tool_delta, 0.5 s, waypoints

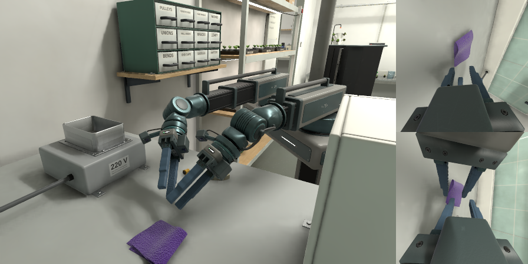R -71 301 446, -4 50 -87, -28 -84 -47, 36. L -48 323 432, -70 59 -40, -33 -77 -55, 36. Camera 378, 0 35 94, 100 0 0

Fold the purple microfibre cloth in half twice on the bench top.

R511543474 L487539469500500500500
